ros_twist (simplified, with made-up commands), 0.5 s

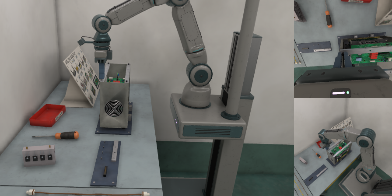R 522 110 274, 0 0 -100, 0 -100 0, 8. Base. Camera 389 1250 639, -6 -92 -38, -100 4 6

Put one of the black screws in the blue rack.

twist: {linear: {x: 0.002, y: -0.002, z: 0.016}, angular: {x: 0.00, y: 0.00, z: 0.00}}
gripper: {position: 0.008}
cmd_vel: {linear: {x: 0.000, y: 0.000}, angular: {z: 0.000}}
